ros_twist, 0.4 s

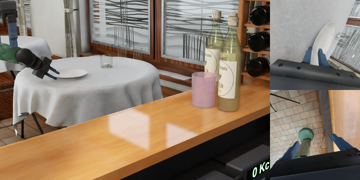R 477 -430 1447, 0 0 -100, 0 -100 0, 110. L 1010 258 1120, 80 1 -60, 60 1 80, 22. Camera 36 -1532 1629, 62 73 -29, 76 -66 -1

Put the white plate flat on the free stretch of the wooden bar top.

right_twist: {linear: {x: 0.002, y: 0.001, z: 0.000}, angular: {x: 0.00, y: 0.00, z: 0.00}}
right_gripper: {position: 0.110}
left_twist: {linear: {x: 0.002, y: 0.000, z: 0.001}, angular: {x: 0.00, y: 0.00, z: 0.00}}
left_gripper: {position: 0.000}
